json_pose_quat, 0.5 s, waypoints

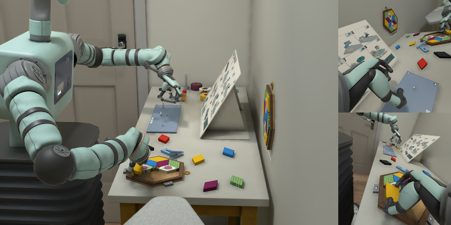R 331 -88 31, -34 30 -89, 50 86 10, 20, tips 14 16 91, 14 61 92, 6 37 56. L 395 360 94, -20 -37 -91, -87 49 0, 31, tips 13 -9 91, 13 -69 91, 5 -37 62. Base. Camera 562 -1456 705, -9 94 -34, 100 8 -2
{"right": {"position": [0.331, -0.088, 0.031], "rotation": [0.205, -0.241, -0.943, -0.105], "gripper": 0.020, "thumb": [0.014, 0.016, 0.091], "index": [0.014, 0.061, 0.092], "middle": [0.006, 0.037, 0.056]}, "left": {"position": [0.395, 0.360, 0.094], "rotation": [0.187, 0.494, -0.842, 0.111], "gripper": 0.031, "thumb": [0.013, -0.009, 0.091], "index": [0.013, -0.069, 0.091], "middle": [0.005, -0.037, 0.062]}, "base": [0.000, 0.000, 0.000]}

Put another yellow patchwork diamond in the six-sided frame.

{"right": {"position": [0.331, -0.088, 0.025], "rotation": [0.211, -0.232, -0.943, -0.106], "gripper": 0.017, "thumb": [0.014, 0.018, 0.090], "index": [0.014, 0.058, 0.091]}, "left": {"position": [0.395, 0.359, 0.094], "rotation": [0.188, 0.489, -0.845, 0.110]}}
